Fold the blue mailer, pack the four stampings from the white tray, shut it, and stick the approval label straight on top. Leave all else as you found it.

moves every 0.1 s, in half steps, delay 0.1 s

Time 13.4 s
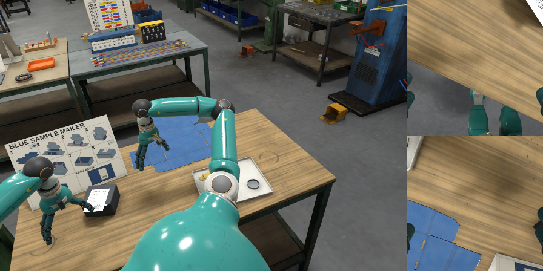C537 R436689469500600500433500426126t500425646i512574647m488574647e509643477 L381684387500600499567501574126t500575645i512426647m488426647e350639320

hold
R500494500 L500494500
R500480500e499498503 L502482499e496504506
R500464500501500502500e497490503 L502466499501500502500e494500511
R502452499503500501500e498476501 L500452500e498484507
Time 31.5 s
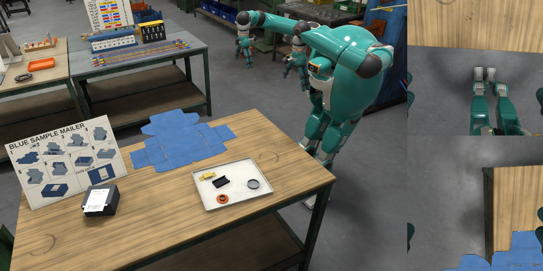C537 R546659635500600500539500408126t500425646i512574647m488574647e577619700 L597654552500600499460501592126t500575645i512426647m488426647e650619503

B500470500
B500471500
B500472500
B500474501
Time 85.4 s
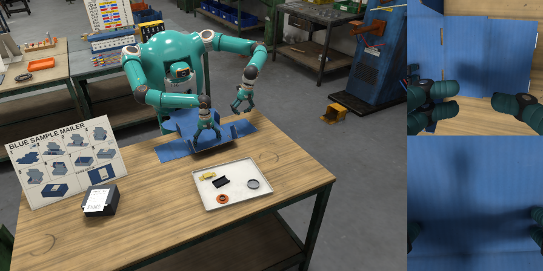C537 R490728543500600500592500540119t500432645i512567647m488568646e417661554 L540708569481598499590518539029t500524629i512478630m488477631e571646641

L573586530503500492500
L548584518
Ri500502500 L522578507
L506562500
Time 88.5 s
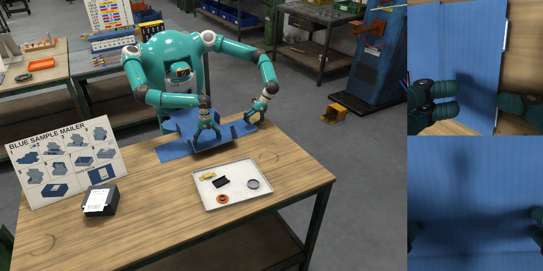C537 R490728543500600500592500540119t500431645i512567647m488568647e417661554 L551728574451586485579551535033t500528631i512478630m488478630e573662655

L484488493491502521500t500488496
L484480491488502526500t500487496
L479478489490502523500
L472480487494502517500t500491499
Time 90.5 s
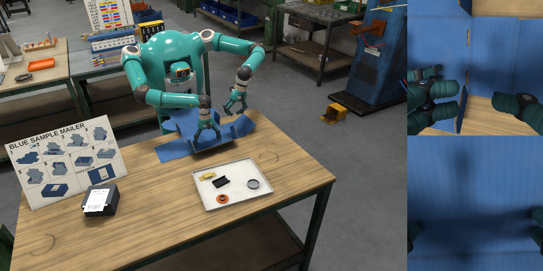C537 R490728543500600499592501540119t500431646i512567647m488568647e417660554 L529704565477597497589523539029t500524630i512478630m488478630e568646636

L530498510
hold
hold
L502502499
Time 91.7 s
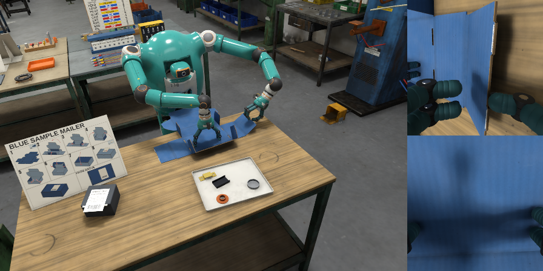C537 R490729543500600500592500540119t500431645i512568647m488567646e417661554 L549722574441579482572561532025t500521629i512480631m488479631e574661658

L483528489t500501500
Rm500499501 L494516496
Ri500503500
Rm500500501 L502502499
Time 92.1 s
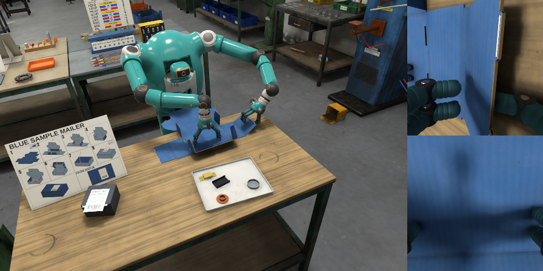C537 R490729543500600499592500540119t500431645i512568646m488567646e417661554 L545727572441579481572561532026t500522629i512479631m488479631e573664656

hold
Rt500500501 Lt500495500i500505500m500505500
hold
Ri500499500 Lt500495500i500505500m500505500
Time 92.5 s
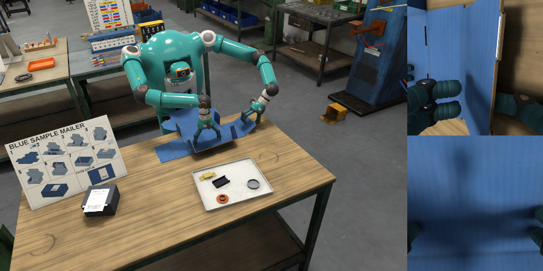C537 R490729543500600498592500540120t500431645i512570646m488566647e417661554 L545727573441579481572561532023t500521629i512481631m488481631e573664656

Ri500498500 Lt500497500i500505500m500505500
Rt500501500m500501501 Lt500497500i500505500m500505500
Ri500498500m500502501 Li500505500m500505500
Ri500498500 Lt500497500i500505500m500505500
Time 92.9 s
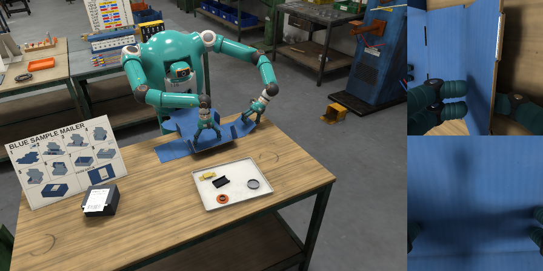C537 R490728543500600498592500540120t500431646i512569646m488566647e417660554 L545727573441579481572561532013t500516630i512487631m488486631e573664656

Ri500498500m500502500 Lt500496500i500505500m500505500
Lt500496500i500505500m500505500
Rm500502500 Lt500496500i500505500m500505500
Rt500501500 Lt500496500i500505500m500505500
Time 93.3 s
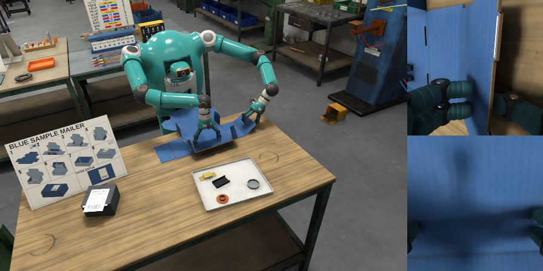C537 R490729543500600498592500540119t500431646i512568646m488567647e417660554 L545727573441579481572561532003t500512630i512492631m488492631e573664656

Rm500503500 Lt500499499i500501499m500501499
Ri500500501 Lt500494495i500504496m500505496
Lt500490492i500508494m500508494
Lt500488492i500509494m500510494
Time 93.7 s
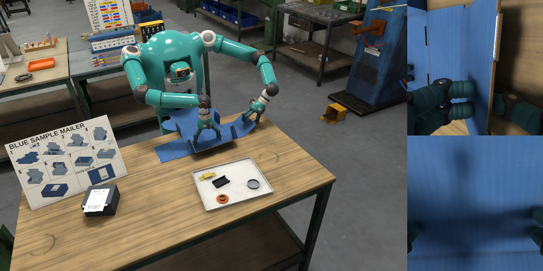C537 R490729543500600498592500540119t500431645i512568646m488567647e417660554 L545727572441579481572561532001t500511629i512493630m488493631e573664656

Ri500499501 Li500510494m500511494
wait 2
Ri500498501
hold
L506502500
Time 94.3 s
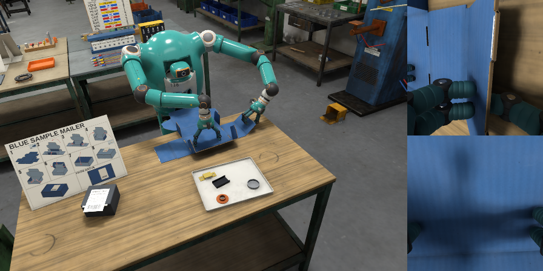C537 R490729543500600499592500540119t500432646i512568647m488567647e417660554 L545727572441579481572562531000t500510629i512493630m488493630e573664656

L504496500504500494500
Rm500503499 L504488500506500487500
L504478499510500481500
Ri500496501 L499470498512500476500
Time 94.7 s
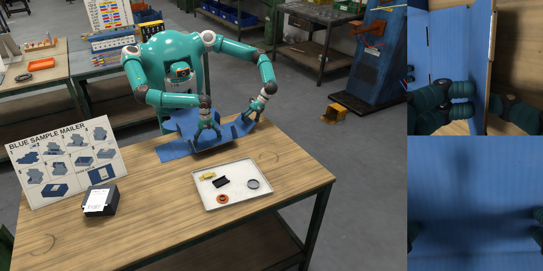C537 R490729543500600499592501540120t500432645i512569646m488569647e417660554 L545725572446582483576557533000t500510629i512493630m488493631e573662655

Rm500501500 L494462496515500471500
Rt500499500m500499500 L491458493517500466500
Ri500494502 L486458491516498464500
L480460488516498464500
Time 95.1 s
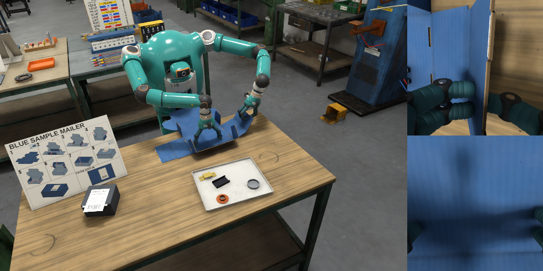C537 R491729543499600499592501540120t500432646i512570646m488570646e418660555 L542717571465593492586535537000t500510629i512493631m488493631e573654650

Ri500493502m500498501 L476464488517500466500
Rt500499500 L473468487515500466500
Ri500492502m500497501 L473476487514500469500i500511493m500511492
L486486491510500481500
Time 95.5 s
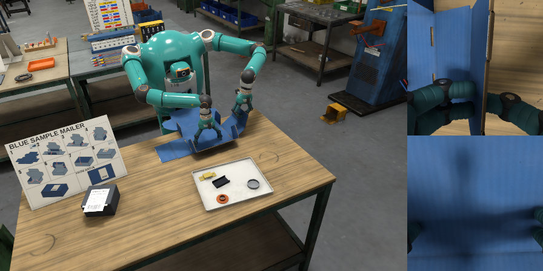C537 R491729543499600499592501540121t500432646i512569646m488569646e418660555 L536710568492600504591506540000t500509629i512493631m488493631e568646636

Ri500492503 L507500502499500503500e504492505
Rt500499500m500496502 L525514510492500518500
Ri500491503 L535522514489500528500
L535524514487500528500
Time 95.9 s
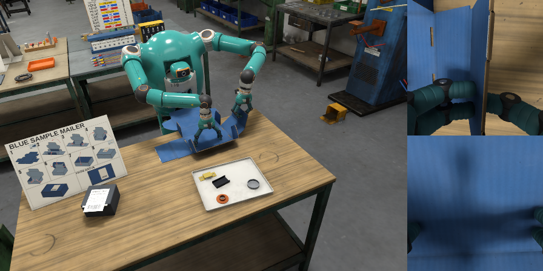C537 R491729543500600499592501540121t500431646i512569646m488569646e418660555 L538711569485599501591513539000t500510629i512493631m488493631e569646638

Ri500490503m500495502 L530522510488498524500
L522516507493498516500
L514508503497500508500
Ri500490503m500495501
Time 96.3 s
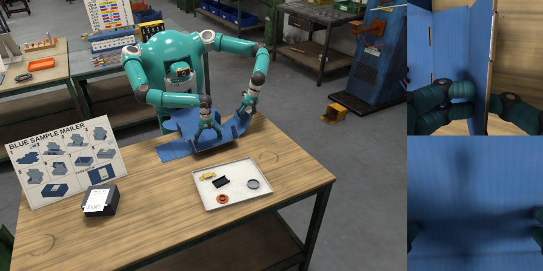C537 R491729543500600499592501540121t500431646i512569646m488569647e418660555 L542715571469595494587531538000t500510629i512493631m488493631e573651647

hold
Ri500489503m500494501
Rt500500499 L509500501t500494497i500506497m500507496
L509504501500500500500t500499500i500501500m500501500
Rt500501500 L510504503499500503500t500501500i500499500m500499500
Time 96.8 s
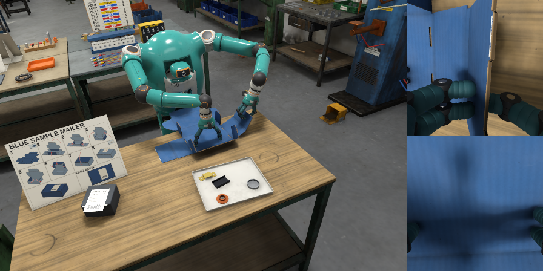C537 R491729543500600499592500540121t500431645i512569646m488568646e418660555 L542716571468595494587532538000t500510630i512493631m488493631e573651648

Rm500494502 Lt500503499i500497499m500497499
Ri500488504 L506490500t500504499i500496499m500496499
L511466502t500507500i500492499m500492499
Rt500502501 L515450505t500513501i500487500m500487500
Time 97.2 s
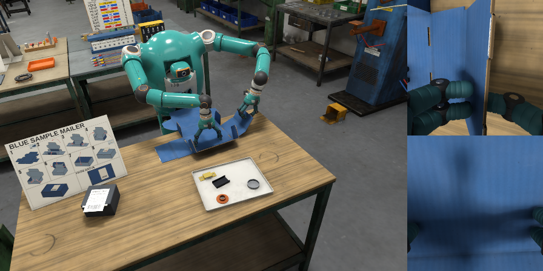C537 R491729543500600499592500540121t500430645i512568646m488568646e418661555 L544714572467594493587533538007t500514630i512490630m488490631e573651649

L515446505t500510501
L515458505
L507478502t500501499
Rt500502501i500487503
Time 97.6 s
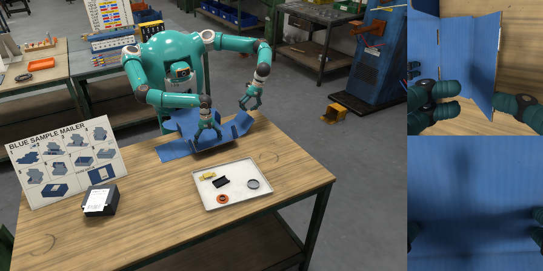C537 R491729543500600499592500540120t500431645i512568647m488568647e418660555 L547704573468594493587533538029t500524630i512479631m488478631e575646651

hold
Rt500503501
hold
Ri500487503
L500500496
hold
Ri500486503 L499500498
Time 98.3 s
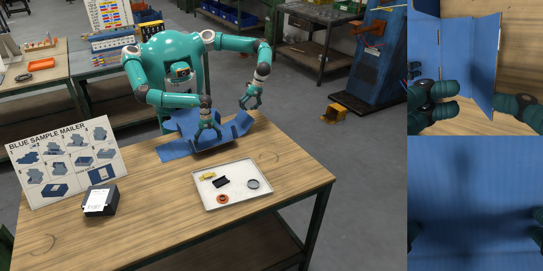C537 R491729543500600499592500540120t500431646i512568646m488567647e418660555 L546703573467594493587533538029t500524629i512478631m488478631e575645651

hold
Rt500504500
L499502503501500497500t500502500i500497500m500497500
L467496532505498485500t500510501i500490500m500491500
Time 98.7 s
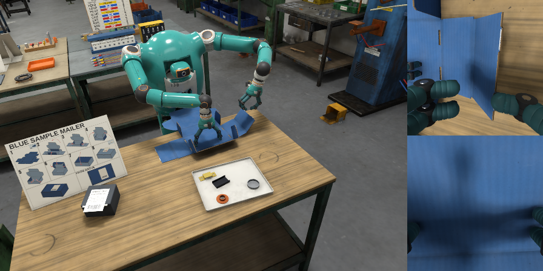C537 R491729543500600499592500540119t500431645i512568646m488567647e418660555 L546703573468594493587532538029t500524629i512478631m488478631e575645651

Rt500503501 L433490564509498469500m500491500e508464514
Ri500486503 L413486580510500460500i500493500e502460499
L408486584512500459500t500503500e493470477
L411500586512498463500
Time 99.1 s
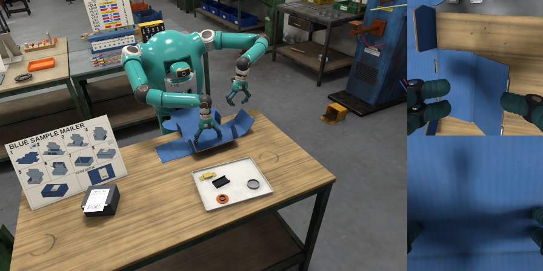C537 R491729543500600499592500540118t500432645i512568646m488567647e417661554 L532701588491600499591508540047t500533630i512469631m488469631e576639653

L415518586511498468500t500500499
Rt500502501 L424544581510500475500
L434568573507500484500
Ri500485503 L455582549506500493500
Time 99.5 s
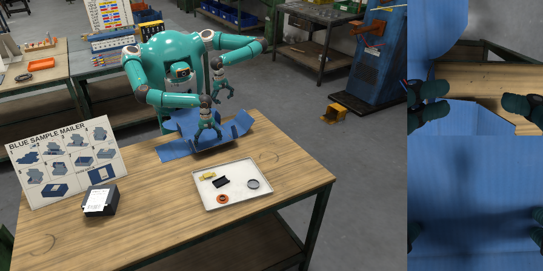C537 R491729544500600499592500540118t500432645i512568646m488567647e418661555 L512709609515599506590484540048t500533629i512468631m488468631e570644639

L478586521503500497500
Rm500496502 L496572500
Rt500502501 L504550488
L506526487
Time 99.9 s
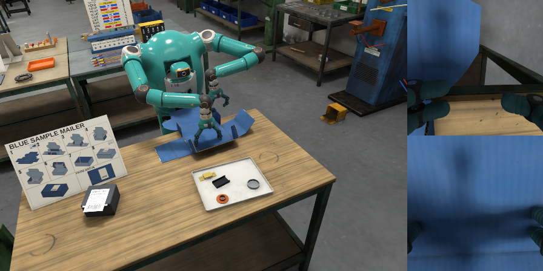C537 R491729544500600499592500540118t500432646i512567646m488567647e418661554 L510723611517598507590482540048t500533629i512468631m488468631e568653637

L503510492
hold
Rt500501500m500496501
Ri500487504
L503500492
L507500484
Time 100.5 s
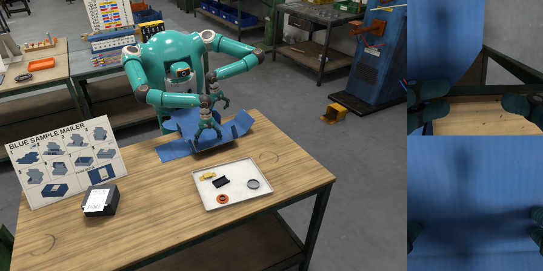C537 R491728544500600499592500540118t500432646i512567646m488567647e418661554 L510726610516598507590482540048t500533629i512468631m488468631e567655637

Rt500500501m500497501 L507492480501500497500
L507482480504500494500
L508472477509498490500
L511464472512498487500
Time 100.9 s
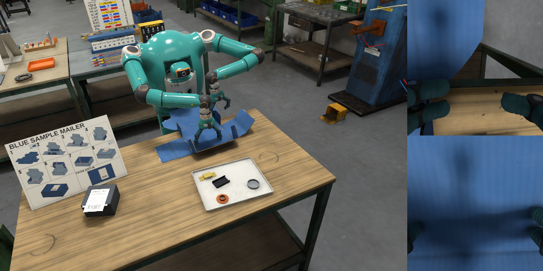C537 R491728543500600499592500540117t500432646i512567647m488566647e418661554 L511724607518598508590480539048t500533629i512468631m488468631e567653635

Rt500500499i500488503 L512462465515496488500
Rm500498500 L513464461518494491500e476462460
Rt500499499 L515466456521492494500e473450459
L517470450525488497500e470452460
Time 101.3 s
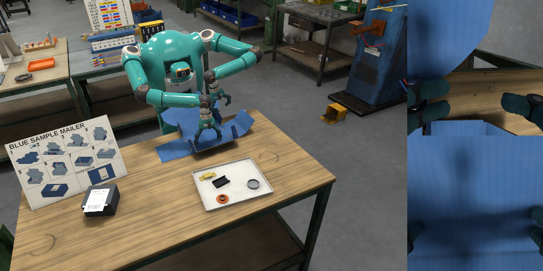C537 R491728543500600499592500540117t500432646i512567647m488567647e418661554 L513716602526595520587469537047t500533629i512468631m488469631e562647627

L519478448528486500500m500499500e465458460
L519486448531484503500e458466456
Ri500488503m500499501 L520494447534482506500e456486457
Rt500499500 L521502449537482512500m500497501e454500458
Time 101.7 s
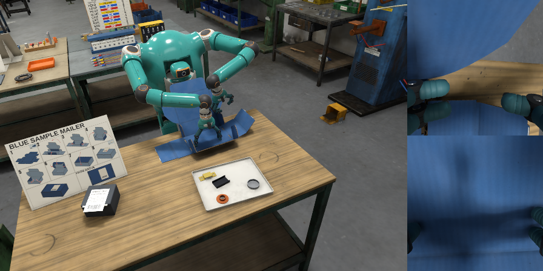C537 R491728543500600499592500540118t500432646i512567647m488566647e418661555 L517710592523588541585461536047t500533629i512468631m488470630e555638619

Rm500500501 L520508456533482513500e450508459
Rm500499500 L515512462530484512500m500496502e449516462
Rm500500499 L511514472523488508500m500495502e456518468
L508514482515492505500e468516478
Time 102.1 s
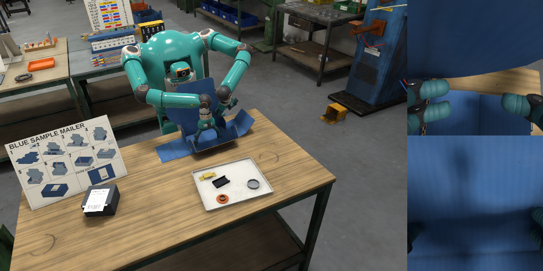C537 R491728543500600499592500540118t500431646i512567647m488566647e417660555 L520710584508576564584460537047t500533629i512468631m488470630e544639610

Rm500501500 L505510492m500495502
Lm500495502
Ri500488502 Lm500494502
hold
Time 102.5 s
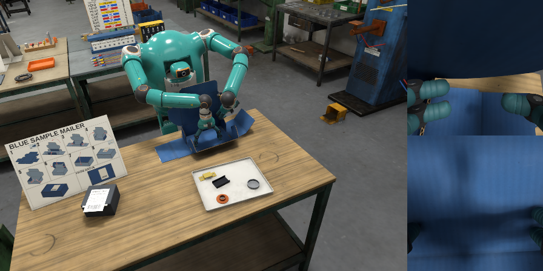C537 R491729543500600499592500540119t500431646i512567646m488567647e418661554 L520710582504573568584461537047t500533629i512468631m488470630e540640607

Lm500494502
Ri500488503 Lm500494502
Rt500501500i500487503m500499500
R494510500t500509500i500487501m500490500 Lm500493503
R494488502t500512500i500486501m500488500
R494452500t500511500m500487501
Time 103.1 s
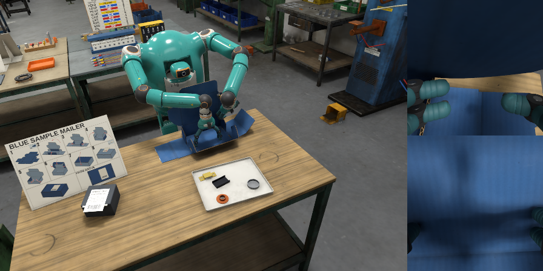C537 R491728544499600499592501540117t500433646i512567646m488567646e418661554 L521710582504573568584461537047t500533629i512468631m488470630e541640608

R496414495500498506500t500507500i500488500m500488500
R480404488503498507500t500505500i500489500m500488500 Lm500493502
R458412480504500511500t500504500i500489497m500489498
R440428465505500513500t500506500i500489492m500488493
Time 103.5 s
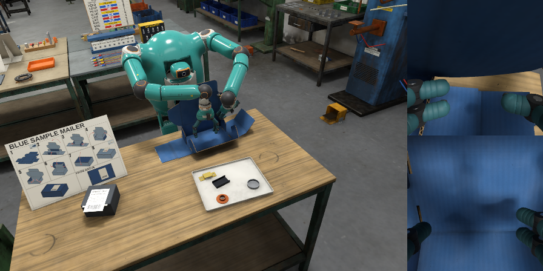C537 R488712542495600499591505540088t500445646i512549647m488550647e417652552 L521710581504573568584461537048t500533629i512468631m488468631e541640608

R429444450505502518500t500508500i500488486m500487487
R427472434503502520500t500509498i500490486m500489486e480468493 Lm500494501
R431498421502502523500t500510494i500496493m500496493
R438516423500502522500t500509491i500498496m500498495
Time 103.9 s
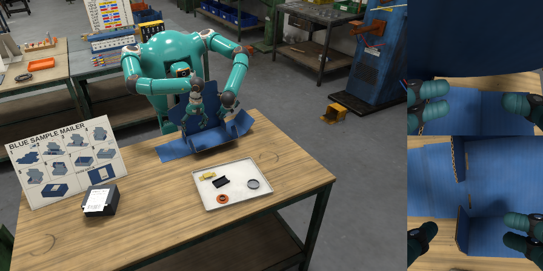C537 R473700532483599501591515540064t500453645i512534635m488534635e411644549 L521710581504573568584460537048t500533629i512468631m488468631e541640608

R449522434498500518500t500510488 Lm500495501
R464526456499500513500t500504493
R483532483t500503495
R494528496t500502496
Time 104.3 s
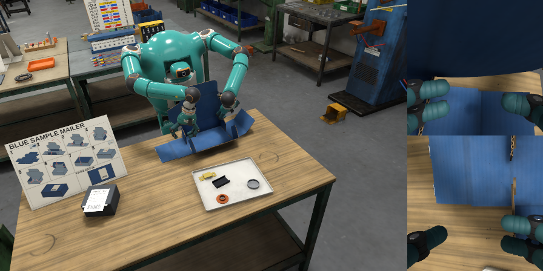C537 R461703518470595502588527539050t500465634i512532631m488532631e412644550 L521710581504573568584460537048t500533629i512468631m488468631e540640608

Rt500503499i500499500m500499500
R502506499t500508500i500493498m500493498 Lm500495501
Rt500500501i500500499m500500501
Rt500500498i500501500m500501500
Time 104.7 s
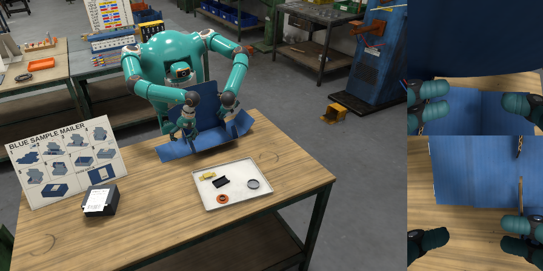C537 R461706518469595501588528539043t500469632i512529630m488529630e412645550 L521710581504573568584460537048t500533629i512468631m488468631e540640608

hold
Rt500499498m500502500
hold
R499504498
hold
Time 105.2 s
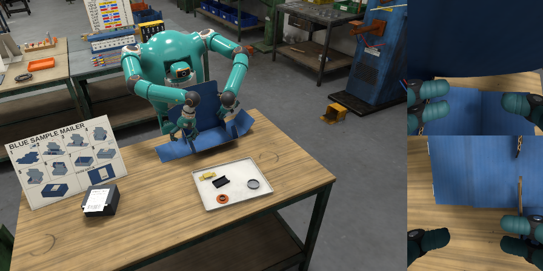C537 R461707518469595501588528539047t500467630i512531630m488532630e412645550 L521710581504573568584461537048t500533629i512468631m488468631e540640608

hold
R502504499
R500510500
R499516503
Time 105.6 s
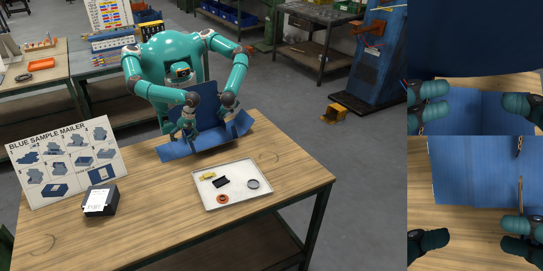C537 R461707518469595501588528539047t500467630i512531630m488532630e412646550 L521710581504573568584461537048t500533629i512468631m488468630e540640608

R497516508
R493512516
R487510528
R482512537
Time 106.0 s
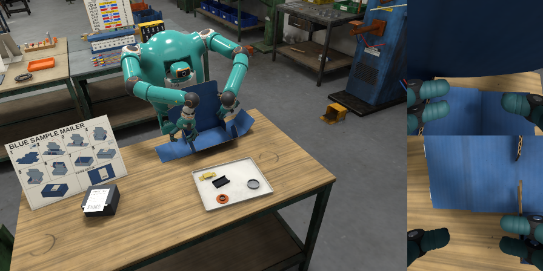C537 R460709520470595501588527539046t500467630i512531630m488530629e410647550 L521710581504573568584461537048t500533629i512468631m488468630e540640608

R481516539m500503502
R480522544m500504503e471508496
R478532549e471512496 Lm500494502
R477540547m500506504
